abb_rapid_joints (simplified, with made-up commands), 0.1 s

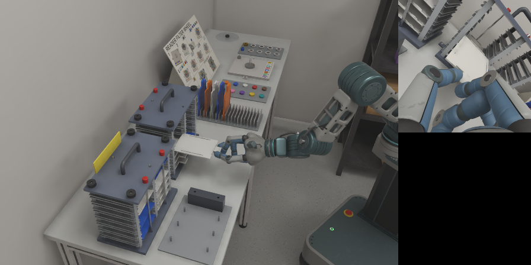R joints 5 21 47 114 42 -43 133, 642 -415 122, 52 -80 -29, -84 -54 -2, 22, tips 0 -18 159, -7 0 143, 0 24 157, 23 0 99. Torso joints 577. Base. Camera 1333 257 951, -52 -59 -62, -75 66 1
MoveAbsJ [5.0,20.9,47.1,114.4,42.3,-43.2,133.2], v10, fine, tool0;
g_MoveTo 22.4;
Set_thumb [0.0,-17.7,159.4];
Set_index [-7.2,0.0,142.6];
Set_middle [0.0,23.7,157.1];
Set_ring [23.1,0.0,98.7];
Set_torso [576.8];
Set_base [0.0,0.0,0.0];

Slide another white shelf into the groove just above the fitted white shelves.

MoveAbsJ [9.1,18.2,48.9,108.2,38.4,-40.9,128.1], v300, fine, tool0;
g_MoveTo 7.3;
Set_thumb [0.0,-3.7,152.8];
Set_index [5.5,0.0,152.1];
Set_middle [0.0,3.2,146.8];
Set_ring [23.2,0.0,98.3];
